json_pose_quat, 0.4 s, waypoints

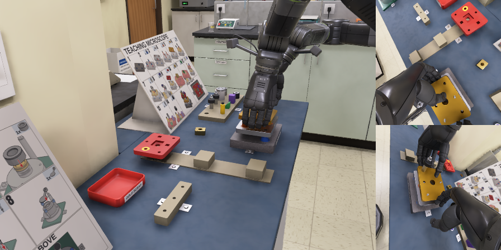R 415 -98 83, 0 0 -100, 65 76 0, 39, tips 15 19 124, 23 73 125, 6 74 125, -10 40 66, -22 39 59. L 437 43 94, 14 -53 -84, -5 -85 52, 36, tips 15 -21 124, 21 -73 125, 4 -72 125, -12 -73 122, -27 -75 109. Base. Camera 264 906 439, 36 -84 -40, -92 -38 -2
{"right": {"position": [0.415, -0.098, 0.083], "rotation": [0.001, -0.347, -0.938, -0.002], "gripper": 0.039, "thumb": [0.015, 0.019, 0.124], "index": [0.023, 0.073, 0.125], "middle": [0.006, 0.074, 0.125], "ring": [-0.010, 0.040, 0.066], "little": [-0.022, 0.039, 0.059]}, "left": {"position": [0.437, 0.043, 0.094], "rotation": [0.274, 0.959, -0.006, 0.074], "gripper": 0.036, "thumb": [0.015, -0.021, 0.124], "index": [0.021, -0.073, 0.125], "middle": [0.004, -0.072, 0.125], "ring": [-0.012, -0.073, 0.122], "little": [-0.027, -0.075, 0.109]}, "base": [0.000, 0.000, 0.000]}

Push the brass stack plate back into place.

{"right": {"rotation": [0.000, -0.347, -0.938, 0.001], "gripper": 0.044, "index": [0.025, 0.083, 0.126], "little": [-0.021, 0.039, 0.059]}, "left": {"position": [0.438, 0.042, 0.092], "rotation": [0.289, 0.955, -0.003, 0.065], "gripper": 0.033, "index": [0.021, -0.068, 0.125], "ring": [-0.012, -0.071, 0.122]}, "base": [0.000, -0.001, 0.000]}
